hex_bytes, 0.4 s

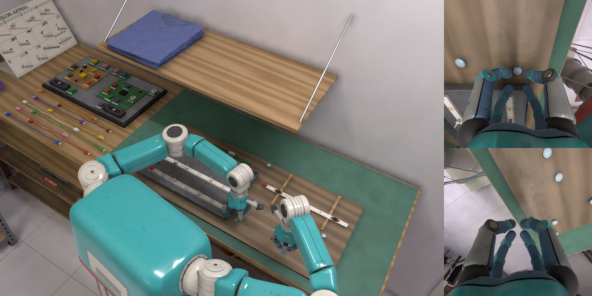R 237 1169 700, 0 100 0, 96 0 -29, 15, tips 0 -14 123, 14 0 123, 0 14 123, -14 0 123. L 88 1240 878, 0 100 0, 23 0 -97, 29, tips 0 21 123, 21 0 123, 0 -21 123, -21 0 123. Base. Camera 2116, 2 71 70, 100 -3 0

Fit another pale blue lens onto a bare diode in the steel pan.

800800800800800800E0A800800800800800800800800800800800800813807934800800800D7A8007CC8007C680080080083C80384E800800800800800
